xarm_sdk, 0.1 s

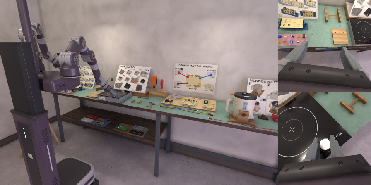R 576 -160 82, 57 -33 -75, -49 -87 0, 31. L 449 347 315, 69 -15 -71, -20 -98 1, 94. Base. Camera -704 -1077 575, 86 43 -29, 44 -90 -1
right.set_servo_cartesian([575.7, -160.4, 82.3, 179.9, -41.0, -29.6])
right.set_gripper_position(278)
left.set_servo_cartesian([448.6, 346.8, 315.4, 179.3, -44.8, -10.9])
left.set_gripper_position(849)
base.move(0.0, 0.0, 0.0)

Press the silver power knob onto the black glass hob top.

right.set_servo_cartesian([574.0, -160.7, 70.1, 179.9, -40.3, -29.5])
right.set_gripper_position(0)
left.set_servo_cartesian([449.6, 346.6, 315.0, 179.4, -44.7, -11.0])
base.move(-0.2, 0.1, 0.0)
